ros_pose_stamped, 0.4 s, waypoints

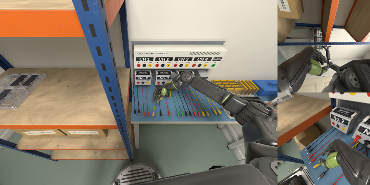R 475 -177 82, -48 52 -71, 86 43 -27, 3, tips 15 33 124, 16 60 126, 7 43 74, -10 40 66, -21 39 60. L 69 211 47, -6 -75 66, -96 22 15, 10, tips 15 -34 125, 21 -59 126, 4 -59 126, -13 -60 122, -28 -62 109. Base. Head -9 49. Camera 97 -13 608, 65 -10 -75, -15 -99 0
right_pose: {position: {x: 0.4755, y: -0.1767, z: 0.0816}, orientation: {x: -0.526, y: -0.760, z: -0.082, w: 0.372}}
right_gripper: {position: 0.0031}
right_thumb: {thumb_x: 0.0150, thumb_y: 0.0335, thumb_z: 0.1243}
right_index: {index_x: 0.0158, index_y: 0.0600, index_z: 0.1255}
right_middle: {middle_x: 0.0065, middle_y: 0.0431, middle_z: 0.0740}
right_ring: {ring_x: -0.0097, ring_y: 0.0401, ring_z: 0.0659}
right_little: {little_x: -0.0214, little_y: 0.0393, little_z: 0.0597}
left_pose: {position: {x: 0.0691, y: 0.2114, z: 0.0474}, orientation: {x: 0.307, y: -0.272, z: 0.546, w: 0.731}}
left_gripper: {position: 0.0100}
left_thumb: {thumb_x: 0.0150, thumb_y: -0.0341, thumb_z: 0.1246}
left_index: {index_x: 0.0210, index_y: -0.0589, index_z: 0.1256}
left_middle: {middle_x: 0.0041, middle_y: -0.0593, middle_z: 0.1256}
left_ring: {ring_x: -0.0125, ring_y: -0.0603, ring_z: 0.1218}
left_little: {little_x: -0.0276, little_y: -0.0618, little_z: 0.1094}
base: {forward: 0.0000, left: 0.0000, turn_left: 0.000}
head: {pan: -0.149, tilt: 0.848}

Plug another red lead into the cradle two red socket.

right_pose: {position: {x: 0.4576, y: -0.1400, z: 0.0569}, orientation: {x: -0.188, y: -0.917, z: -0.017, w: 0.353}}
right_gripper: {position: 0.0028}
right_thumb: {thumb_x: 0.0146, thumb_y: 0.0336, thumb_z: 0.1247}
right_index: {index_x: 0.0156, index_y: 0.0604, index_z: 0.1254}
right_middle: {middle_x: 0.0065, middle_y: 0.0432, middle_z: 0.0741}
right_ring: {ring_x: -0.0098, ring_y: 0.0400, ring_z: 0.0658}
right_little: {little_x: -0.0207, little_y: 0.0393, little_z: 0.0591}
left_pose: {position: {x: 0.0693, y: 0.2113, z: 0.0474}, orientation: {x: 0.307, y: -0.271, z: 0.546, w: 0.731}}
left_gripper: {position: 0.0098}
left_thumb: {thumb_x: 0.0152, thumb_y: -0.0342, thumb_z: 0.1246}
left_index: {index_x: 0.0210, index_y: -0.0595, index_z: 0.1255}
left_middle: {middle_x: 0.0041, middle_y: -0.0598, middle_z: 0.1256}
left_ring: {ring_x: -0.0125, ring_y: -0.0602, ring_z: 0.1219}
left_little: {little_x: -0.0275, little_y: -0.0614, little_z: 0.1094}
base: {forward: 0.0000, left: -0.0001, turn_left: 0.000}
